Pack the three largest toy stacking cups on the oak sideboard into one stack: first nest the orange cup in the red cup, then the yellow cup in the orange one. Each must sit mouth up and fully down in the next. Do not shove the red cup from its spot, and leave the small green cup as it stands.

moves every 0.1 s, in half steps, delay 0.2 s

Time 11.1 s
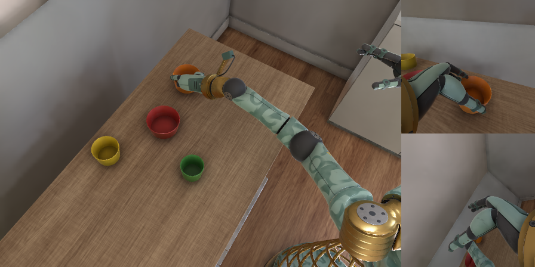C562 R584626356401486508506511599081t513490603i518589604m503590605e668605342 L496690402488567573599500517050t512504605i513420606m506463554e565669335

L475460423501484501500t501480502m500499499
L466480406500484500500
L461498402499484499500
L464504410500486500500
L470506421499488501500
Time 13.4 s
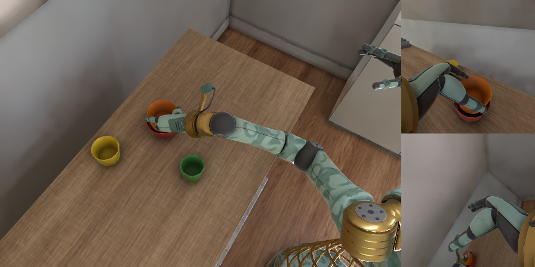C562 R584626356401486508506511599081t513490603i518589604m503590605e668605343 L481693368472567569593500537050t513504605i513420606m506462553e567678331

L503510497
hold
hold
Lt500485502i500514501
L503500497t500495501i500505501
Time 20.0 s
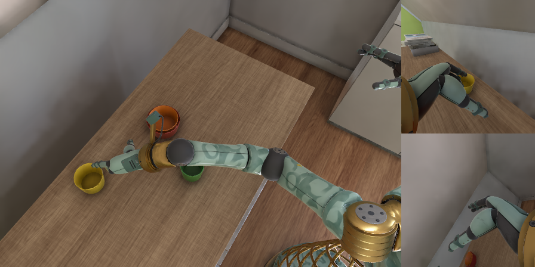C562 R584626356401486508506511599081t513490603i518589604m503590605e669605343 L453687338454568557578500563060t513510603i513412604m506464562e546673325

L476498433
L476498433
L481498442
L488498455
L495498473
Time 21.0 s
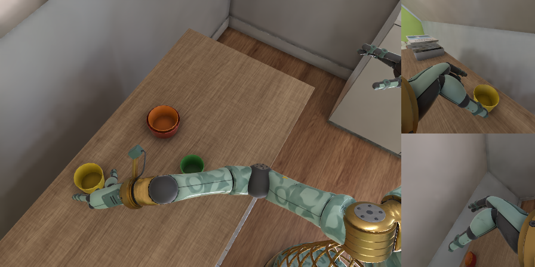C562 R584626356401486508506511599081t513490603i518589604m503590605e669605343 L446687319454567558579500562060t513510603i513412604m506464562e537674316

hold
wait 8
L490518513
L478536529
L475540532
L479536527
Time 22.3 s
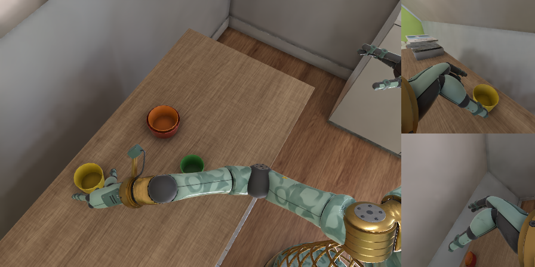C562 R584626356401486508506511599081t513490603i518589604m503590605e669605343 L444690321454567558579500562060t513510603i513412604m506464562e536674315

L485528521
L492520514
L499508507
hold
hold
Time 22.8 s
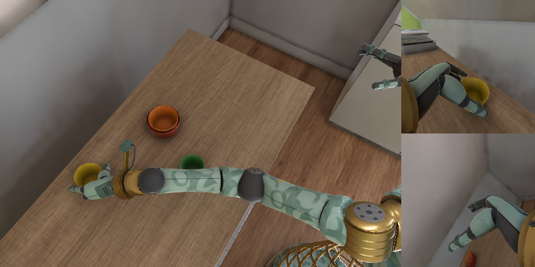C562 R584626356401486508506511599081t513490603i518589604m503590605e669605343 L438699328454567558578500562060t513510603i513412604m506464562e533672313

hold
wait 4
L507498496
hold
hold
hold
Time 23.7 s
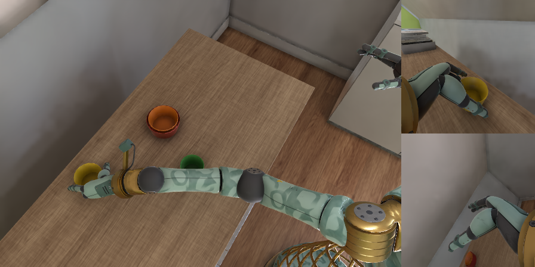C562 R584626356401486508506511599081t513490603i518589604m503590605e669605343 L438698328454567558578500562060t513510603i513412604m506464562e533673313

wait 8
Lt500491501i500505501
hold
Lt500492501i500505501
Lt499494500i499501499
Lt499497500i499497499
Lt500492501i500502500
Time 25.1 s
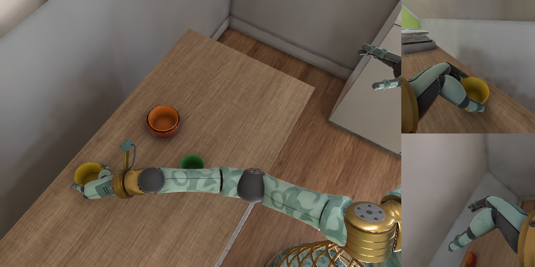C562 R584626356401486508506511599081t513490603i518589604m503590605e669605343 L438698328454567558578500562047t513502604i513421607m506464562e533673313

Lt501484501i501511502m500500498
Lt501478500i501518501m500500497
hold
Li500517501m500500497
Lt501479499m500500497
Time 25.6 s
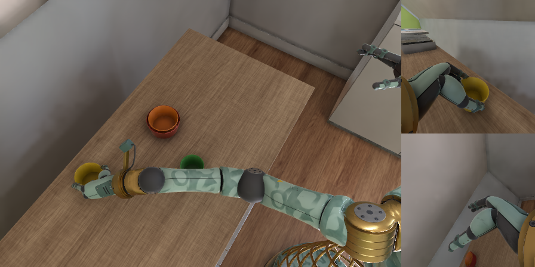C562 R584626356401486508506511599081t513490603i518589604m503590605e669605343 L438698328454567558578500562043t513498605i513423607m506464560e533673313

hold
Lt501480499m500500497
L503490497
L503476497
L506456500501502501500i501518501m500499498
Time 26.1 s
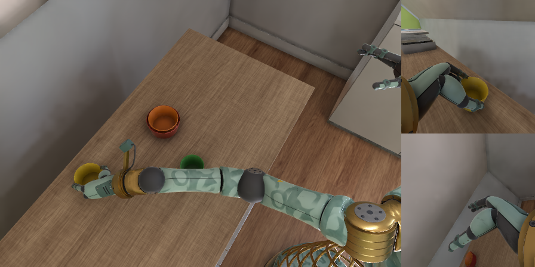C562 R584626356401486508506511599081t513490603i518589604m503590605e669605343 L438698328454567558578500562042t513497605i513422607m506464556e533672313

L510434504501506501500
L526430517500510500500
L549442539500512500500
L566464558500512500500
L575486569500512500500
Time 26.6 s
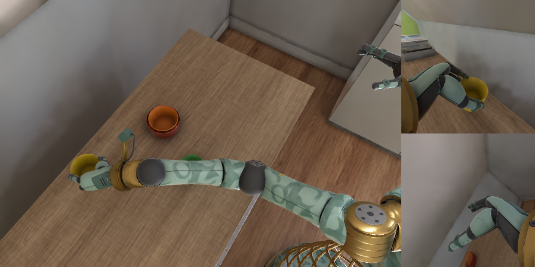C562 R584626356401486508506510599081t513490603i518589604m503590605e669605343 L442684331457567560582500558042t513497605i513422607m506463554e536668319

L576498574500512500500
L579502574500514500500
L579504571500514500500
L575504569500512500500
L570504565501512499500
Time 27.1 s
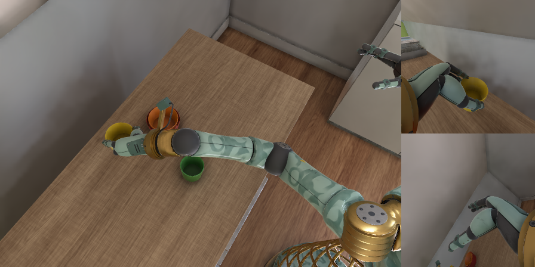C562 R584626356401486508506511599081t513490603i518589604m503590605e668605343 L463681351464567565588500548042t513497605i513422607m506463553e553672330

L563504558501510499500
L550506546500508500500
L537510533500508500500
L526508519
L513502507
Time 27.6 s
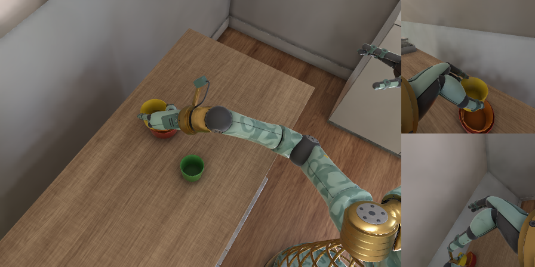C562 R584626356401486508506511599081t513490603i518589604m503590605e668605343 L480683368471567568592500539042t513497605i513422607m506463553e565673333

L506500500500502500500
hold
hold
L500518497
L499538499
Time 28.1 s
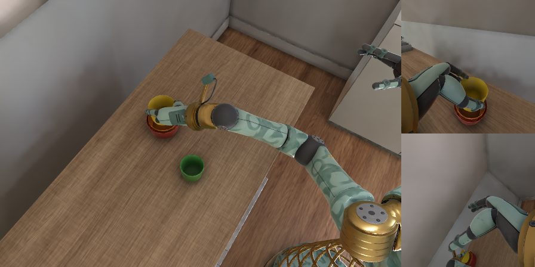C562 R584626356401486508506511599081t513490603i518589604m503590605e668605343 L481684369472567569593500538042t513497605i513422607m506463553e566673333

L500542500
L503536497
L503528497
L503520497
L503510497
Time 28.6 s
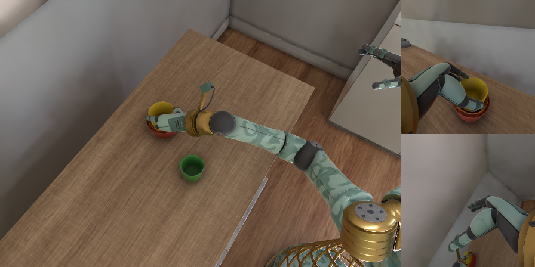C562 R584626356401486508506511599081t513490603i518589604m503590605e668605343 L481693369472567569593500538042t513497605i513422607m506463553e567678331

hold
hold
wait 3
L501498499
hold
hold
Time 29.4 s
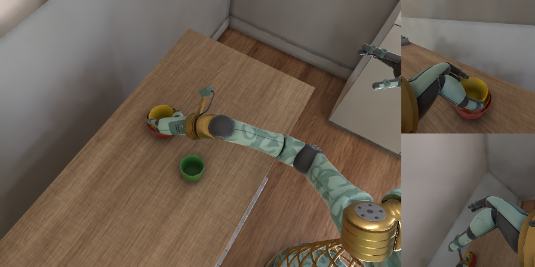C562 R584626356401486508506511599081t513490603i518589604m503590605e668605343 L481695369472567569593500538042t513497605i513422607m506463553e567678331

hold
L503500497t501491500i500509501
Lt501500500i500501500
Lt500501500i500499500
Lt499502500i500498499
Lt499503500i500497499
Lt500510499i500496499m500500502
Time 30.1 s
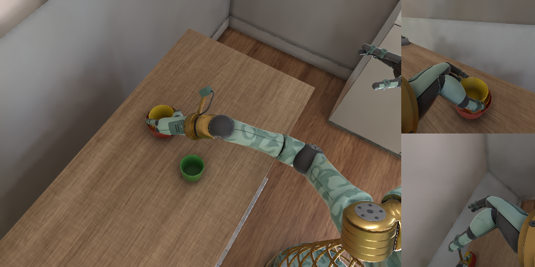C562 R584626356401486508506511599081t513490603i518589604m503590605e668605343 L481695369472567569593500538045t513499605i513420607m506463553e567678331

Lt500510499i500492498m500500505
L503488497i500492498m500501506
L503474497i500494498m500501506
L506454491
L508436483m500500503
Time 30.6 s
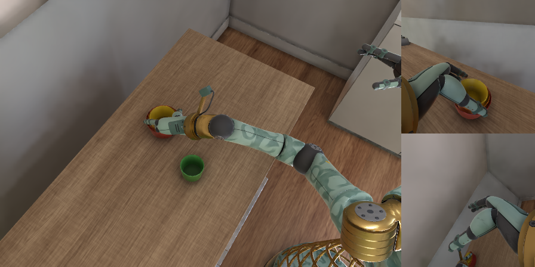C562 R584626356401486508506511599081t513490603i518589604m503590605e668605343 L481694369472567569593500538059t513510603i513414605m506463559e567677331

L515426467e499482510
L522422452
L525426449
L522436452
L519450460
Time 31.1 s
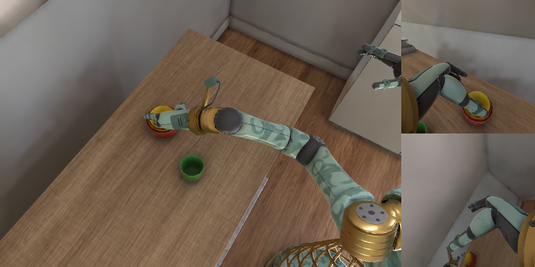C562 R584626356401486508506511599081t513490603i518589604m503590605e668605343 L484675361472567569593500538059t513510603i513413605m506464562e567672334

L515462467
L510476481
L504490493
hold
hold
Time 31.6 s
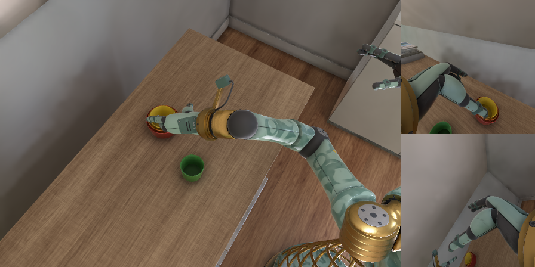C562 R584626356401486508506511599081t513490603i518589604m503590605e668605343 L487665353472567569593500538059t513510603i513413605m506464562e566668336

hold
hold
hold
hold
hold
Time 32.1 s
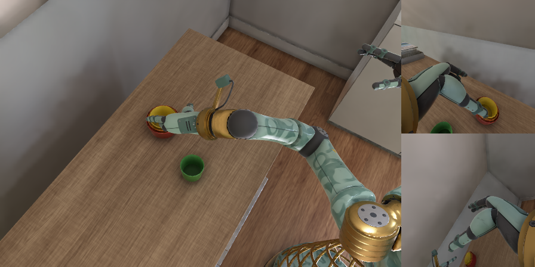C562 R584626356401486508506511599081t513490603i518589604m503590605e668605343 L487665353472567569593500538059t513510603i513413605m506464562e566668336

hold
hold
hold
